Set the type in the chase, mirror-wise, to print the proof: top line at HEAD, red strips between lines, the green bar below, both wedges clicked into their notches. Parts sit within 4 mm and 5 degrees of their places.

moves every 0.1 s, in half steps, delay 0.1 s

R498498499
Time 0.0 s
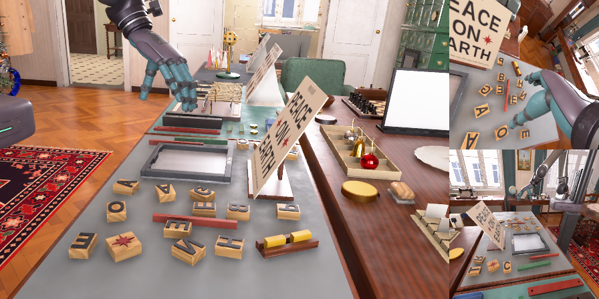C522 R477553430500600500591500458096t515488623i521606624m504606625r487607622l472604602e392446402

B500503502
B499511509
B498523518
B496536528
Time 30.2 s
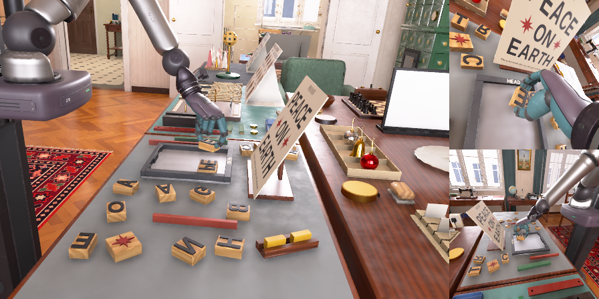C522 R497598496499600498589500454047t515516624i524578626m506578625r490542556l478542551e426475532

R509516572502438500500
R504524544502460500500
hold
hold
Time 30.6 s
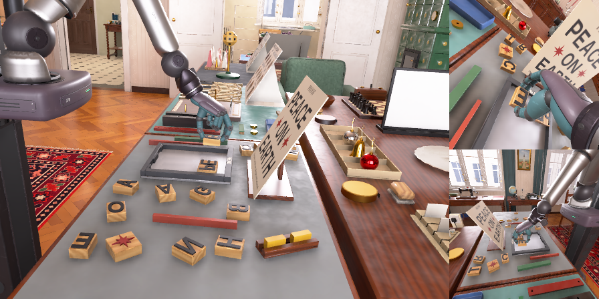C522 R499599509500600498600500492047t515516624i524578626m506578625r490542556l478542551e431470522

hold
hold
hold
hold
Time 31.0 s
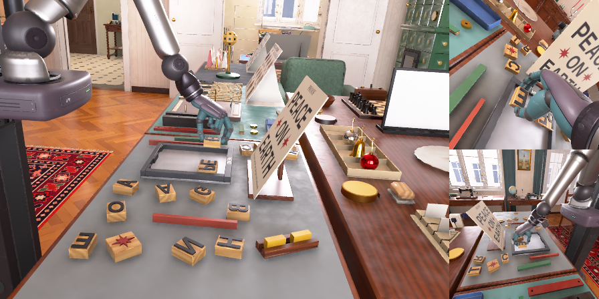C522 R499601510500600499600500496047t515516624i524578626m506578625r490542556l478542551e433471521

R499504496501500498500
R499510496
R497522497501500498500
R498530499501500498500
R498534499
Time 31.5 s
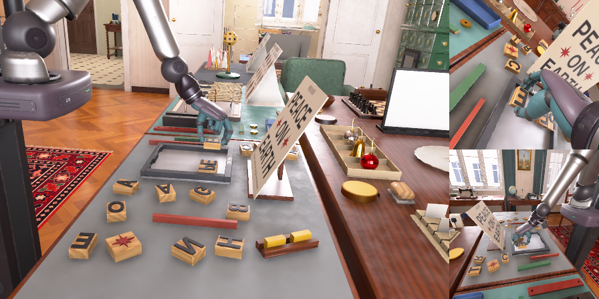C522 R499603510501600500600499496047t515516624i524578626m506578625r490542556l478542551e434472522

R498530499
R498522500
R499512502t501509499i499495499m500495499
R499506502t500503500i500498500m500498500
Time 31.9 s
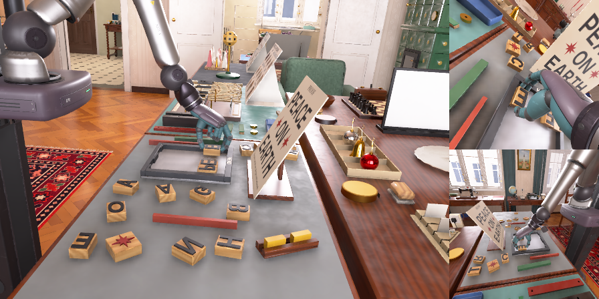C522 R499608510501600500600499496047t515516624i524578626m506578625r490542556l478542551e437476524

R498504500t500499500i500501500m500501500
Rt500497500i500504500m500503500
R500500498t500496500i500505500m500505500
hold
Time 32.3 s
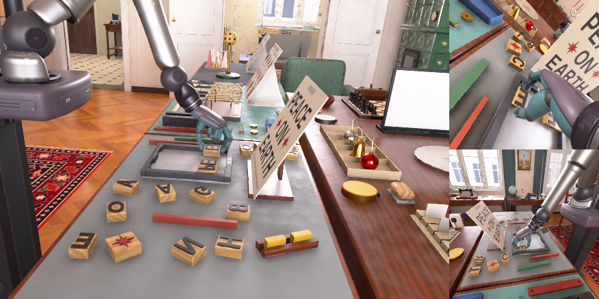C522 R499609510501600500600499496052t515514624i524580626m506580626r490542556l478542551e437477525

Rm500502500r500498502l500499501
Rr500498506l501498505
Rl500499504
R498486499i500499500l500499503
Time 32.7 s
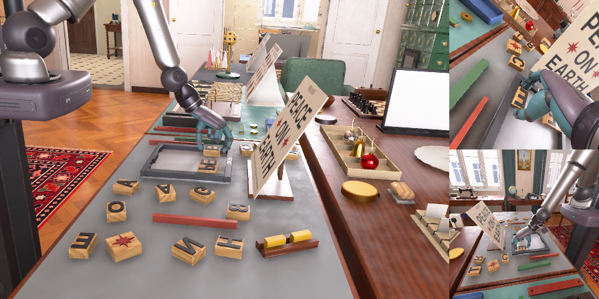C522 R499609510501600500600499496057t515511624i524583626m506583626r490540560l478540554e437478525

R498466499r500500502l500500502
R512444507500488500500t500499500i500501500m500501500r500500502
R535432525498470500500r500500502l501500502
R566440546496448501500r500500502
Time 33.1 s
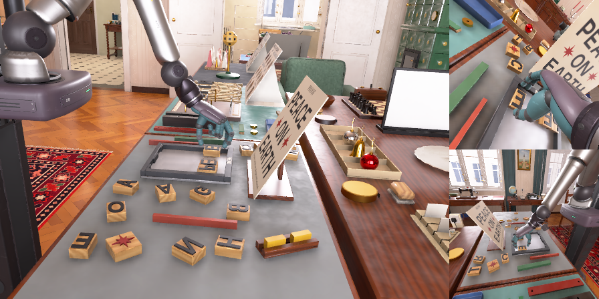C522 R499604511501600500600499498058t515511624i524583626m506583626r490540563l478540557e435474523

R591462563494428501500r500500502l500500502
R599480565494420499500r500500502l500500502
R591490557495424497500
R576494546497430497500
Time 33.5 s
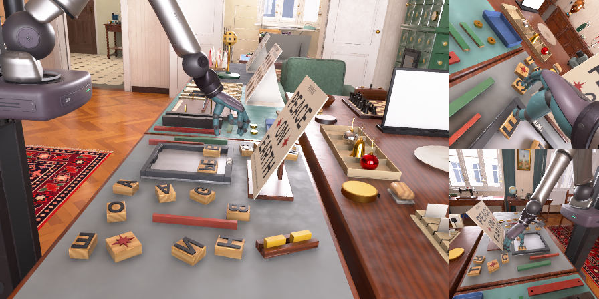C522 R513598521501600497594501535059t515510624i524584626m506584626r490540566l478540559e442470505

R564496538497436497500
R556494530500438498500
R553492525501438498500e563626294
R545490516504434499500
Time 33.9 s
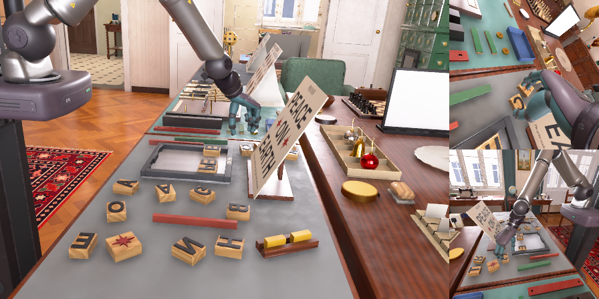C522 R523599527503600494575502566059t515510624i524584626m506584626r490540566l478539559e455478476

R537490508504424499500
R523492495505416503500
R507494478505410505500
R492498465506408507500
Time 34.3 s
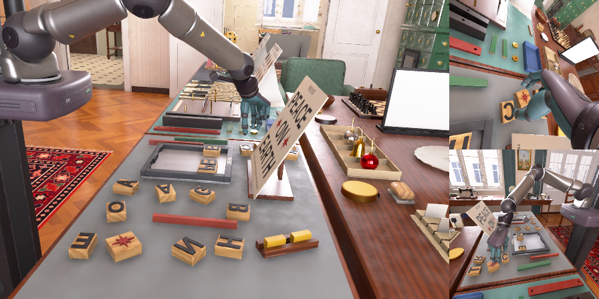C522 R529597529504600496543502590059t515510624i524584626m506584626r490540566l478540559e462503449

R480504459506408507500
R477516462504420507500
R482534475503444505500
R487540489
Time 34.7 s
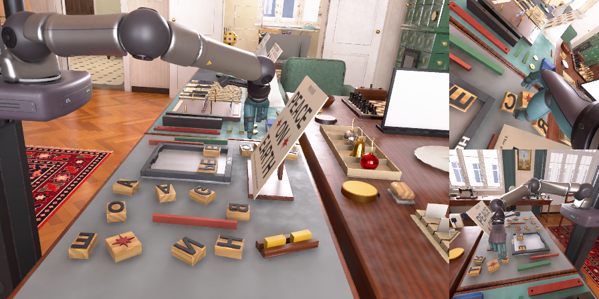C522 R527598522501600500498500600059t515510624i524584626m506584626r490540566l478540559e464523441

R493530496500488502500
hold
R498504499
hold
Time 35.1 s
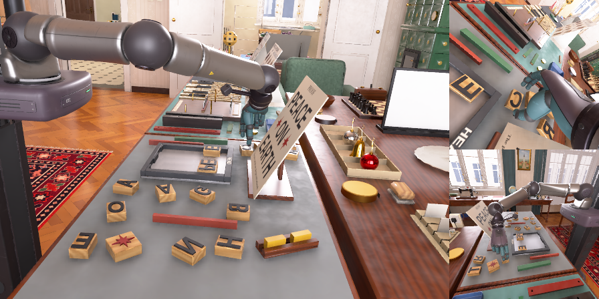C522 R526603522500600500489500599059t515510624i524584626m506584626r490540566l478540559e465529442

hold
R498512500
R498526499
R498536499
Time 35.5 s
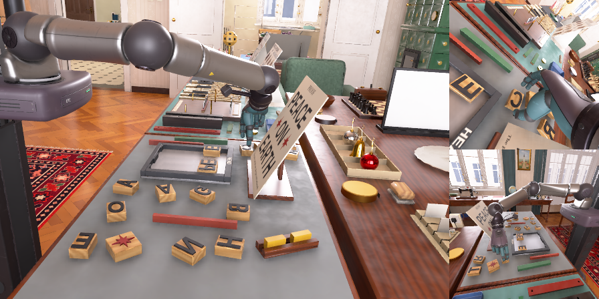C522 R526604522500600500489500599059t515510624i524584626m506584626r490540566l478540559e465529443

R498538499t500505500i500496500m500495500
R498528499
R500516498t500505500i500495500m500495500
Rt500504500i500495500m500495500
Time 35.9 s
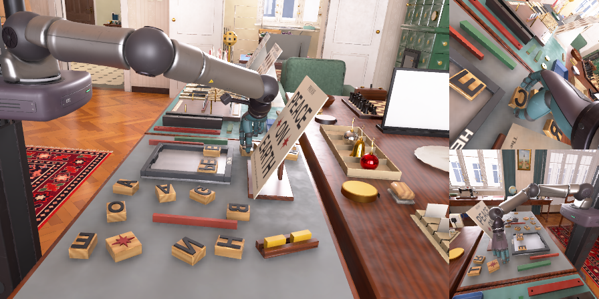C522 R526610522500600500489500599051t515514624i524580626m506579626r490540566l478540559e465532443

R498502500t500499500i500495500m500499500
Rt500503499i500499499m500498499
Rt500509499i499498499m500497499r500500497l501500498
Rt501513499i499497500m500495499
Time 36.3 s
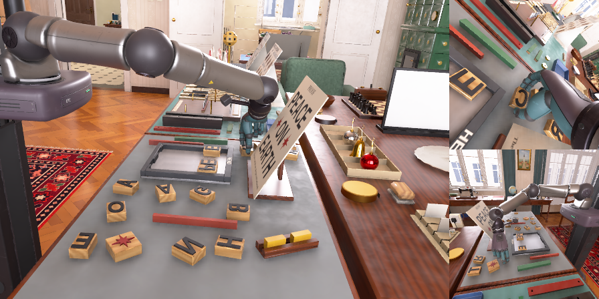C522 R526610522500600500489500599049t515514624i524578625m506578625r490540566l478540559e465533444

R498498499r500500497l501500497
R498486499t501512499i500494500m500494499r500500497
R498466499l500500498e499490494
R495442495500508500500m500493498r500500497l500500498
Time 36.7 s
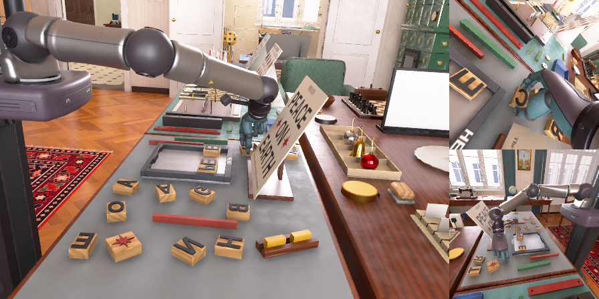C522 R526610522500600500489500599047t515516624i524578626m507578625r490540562l479540556e465532443

R487422489500524500500t500511498l500501498
R473426480500546500500r500501497l500501498
R460448470500568500500
R451476464500582500500m499494499r500501498l500501498
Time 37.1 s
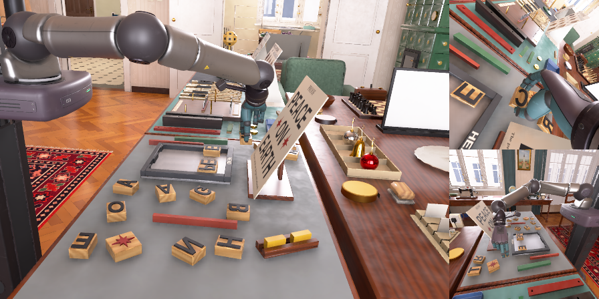C522 R524599520500600500503500600047t515516624i524577626m507577625r490541559l479541553e462525439

R448492461500588500500
R446498461500592500500
R446500461500592500500m500494499r500501499l500501499
R446500463502590501500
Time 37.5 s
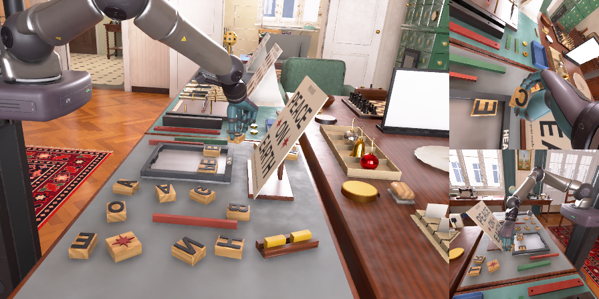C522 R516598514500600499549501587047t515516624i524577626m506577625r490541557l478541552e454504433

R449498465502586500500
R455492465502584500500t501512499r499501499e460352725
R458488462501586498500
R459488458499590496500
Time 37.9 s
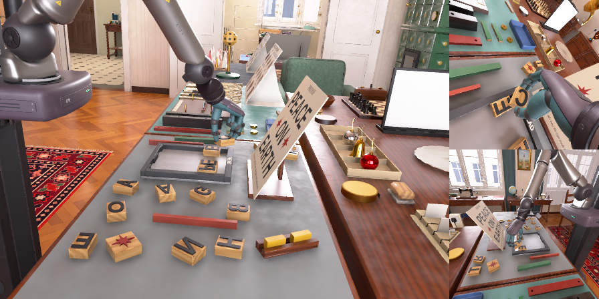C522 R507599509498600500583501556047t515516624i524577626m506577625r490542556l478542551e449475459

R457490457497590497500
R458494460497586497500
R468508468498568499500
R477522479498546499500
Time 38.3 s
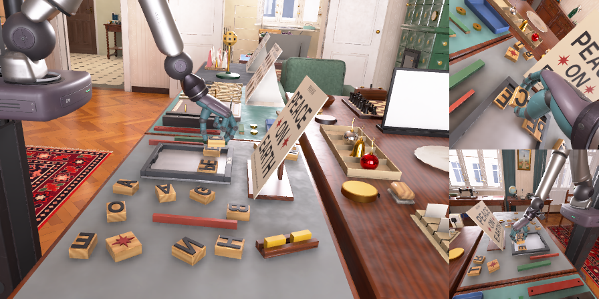C522 R501598503500600501599500511047t515516624i524577626m506577625r490543556l478542551e441465491

R487524489498524500500
hold
hold
hold
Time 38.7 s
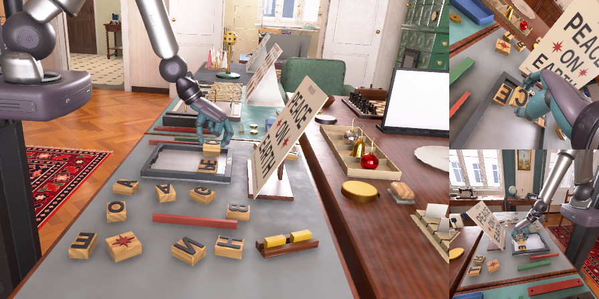C522 R499601501500600501600500496047t515516624i524577626m506577625r490543556l478542551e439467503

hold
hold
hold
R496504499501500498500
R495510497
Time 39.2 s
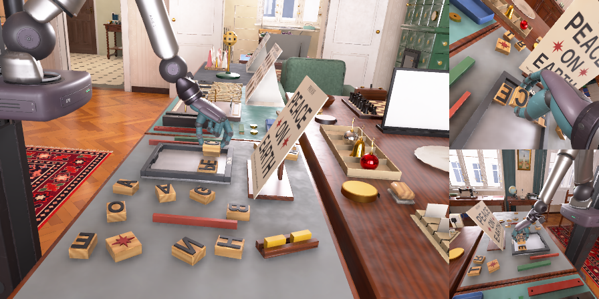C522 R499601501500600500600500496047t515516624i524577626m506577625r490543556l478542551e439467504

R495522497503502497500
R497530497502502500500
R498534499
R498530500
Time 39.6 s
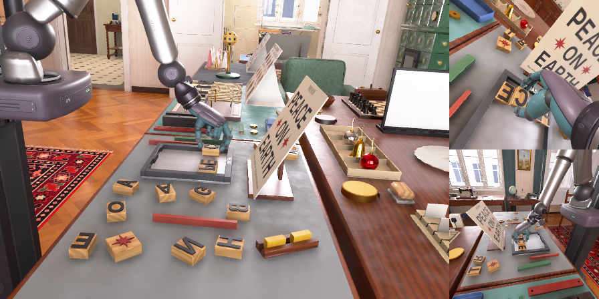C522 R498604501501600501600500495047t515516624i524577626m506577625r490543556l478542551e442469504

R498522500
R499514502t501509499i500496499m500495499
Rt500503500i500499500m500498500
R498504500t500499500i500501500m500501500
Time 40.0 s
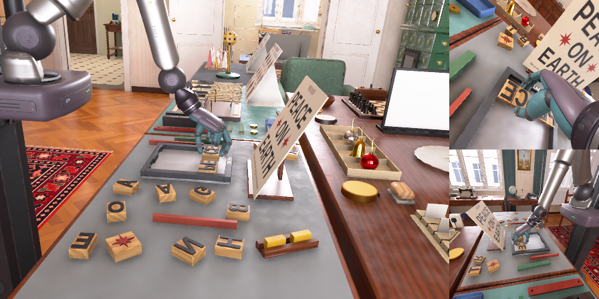C522 R498608502500600501600500495047t515516624i524578626m506578625r490543556l478542551e445473505

Rt500497500i500503500m500503500
Rt500496500i500505500m500505500
hold
Rm500502500r500498502l500499501
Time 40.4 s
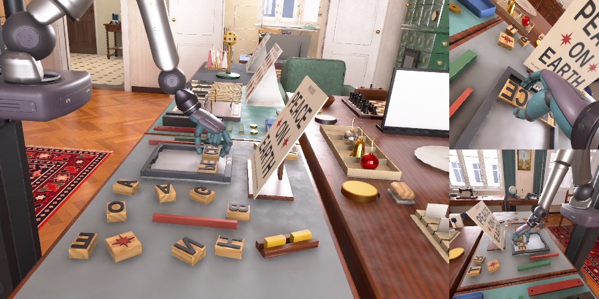C522 R498609502500600501600500495055t515512625i524582626m506582626r490543556l478542551e445473505

Rr500498506l501498504
Rr500500505l501497504
R498486499r500500503l500499504
R498464499i500499500r500500502l500500503
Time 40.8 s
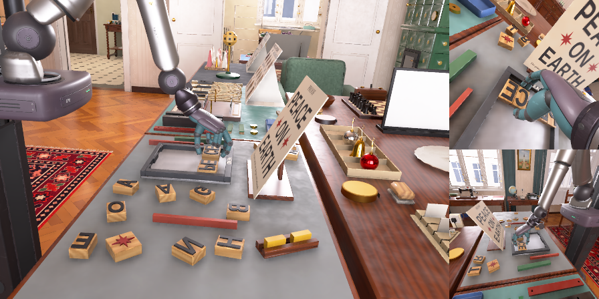C522 R498609502500600501600500495057t515511625i524583626m506583626r490541561l478540555e445473505

R502442481500504500500t500499500i500501500m500501500r500500502l500500503
R507428449496514499500r500500502
R510434411494526501500r500500502
R511452380490538502500r500500502l501500501
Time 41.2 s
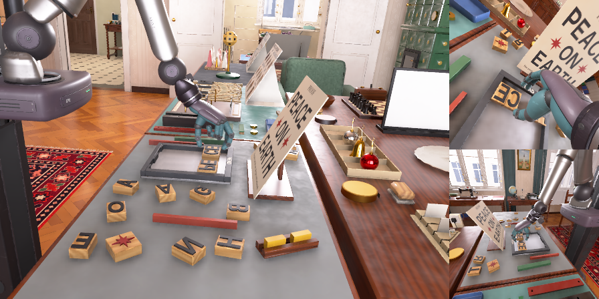C522 R499600498501600500600499491059t515510625i524584626m506583626r490541564l478540558e440468503

R505472361490548502500
R492484352492558502500
R471492351494566501500r500499501
R448496356498576500500l500499501
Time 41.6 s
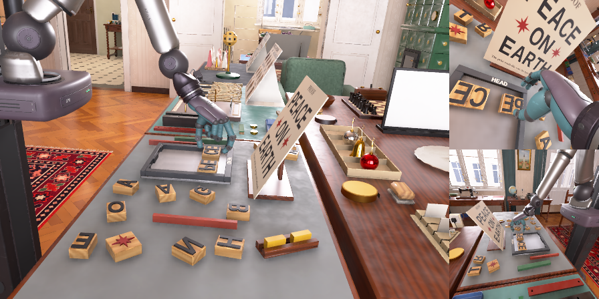C522 R500596480499600496595500470059t515510625i524584626m506584626r490541565l479540559e437465504

R426500365500582500500
R404506379503588497500
R391510392503588495500
R384518400503588493500
